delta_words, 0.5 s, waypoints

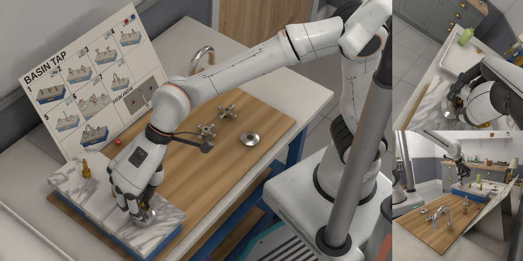R -111 1220 837, 1 100 0, -71 1 -70, 0, tips 4 50 177, 38 79 177, 9 64 99, -14 59 88, -31 58 79. Camera 1352, 1 75 66, 100 -1 0

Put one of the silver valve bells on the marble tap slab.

R near 1 cw 1t519511496i490493495m500500499r500500500l501500499
